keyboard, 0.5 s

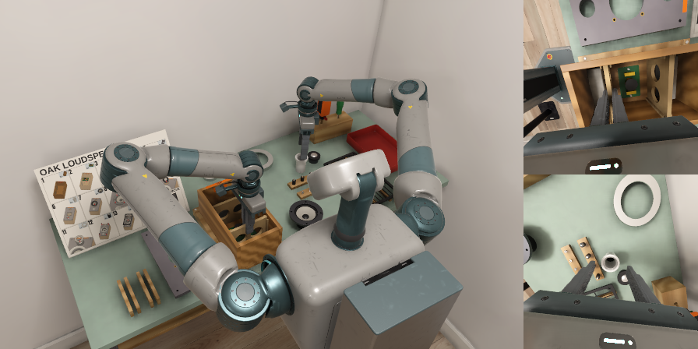R 177 1082 1324, 0 100 0, -1 0 100, 75. L -21 1091 937, -1 100 0, -50 0 86, 8. Base. Camera 1990, 1 68 74, 100 -2 0

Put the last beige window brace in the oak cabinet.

L> f1 s1 z16
